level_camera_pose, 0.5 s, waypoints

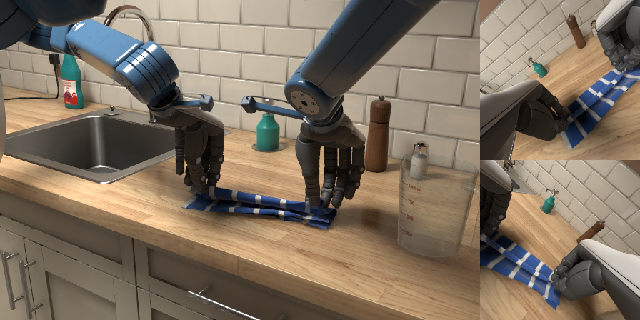R 142 395 896, 1 100 2, 35 -2 94, 0, tips 21 62 175, 33 75 179, 5 72 179, -18 70 173, -39 73 155. L -75 396 976, 1 100 1, -47 2 -88, 0, tips 22 -59 176, 33 -76 179, 4 -70 178, -18 -70 173, -39 -73 155. Camera 1347, 0 33 94, 100 0 0
R535599474501600502535498594000t500500500i500500500m500500500r500500500l500500500 L481599494501600501453502412000t500500500i500500500m500500500r500500500l500500500

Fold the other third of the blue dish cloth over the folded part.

R536599474500600502535498594000t505533484i495477490m502487493 L481599494501600501453501412000t504461481i496522490m502512494r500499500
